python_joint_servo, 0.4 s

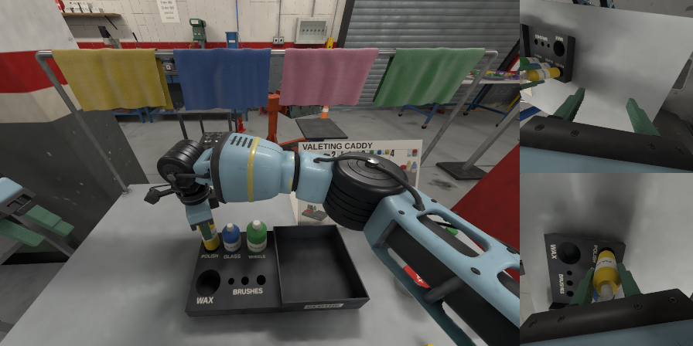R joints 115 -9 -90 70 -90 91 -31, 475 123 938, 0 -1 -100, 94 34 0, 40. L joints 112 83 -74 107 112 -93 26, 417 410 1022, 1 -36 -93, 0 93 -36, 75. Torso joints 415. Base. Camera 196 -5 1334, 79 -4 -62, -5 -100 0
right.servo_j([2.014, -0.156, -1.565, 1.216, -1.579, 1.583, -0.547])
right.gripper.move(0.040)
left.servo_j([1.954, 1.453, -1.288, 1.866, 1.957, -1.617, 0.459])
left.gripper.move(0.075)
torso.move(0.415)
base.move(0.000, 0.000, 0.000)

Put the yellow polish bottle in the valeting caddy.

right.servo_j([2.008, -0.160, -1.569, 1.214, -1.583, 1.578, -0.545])
right.gripper.move(0.034)
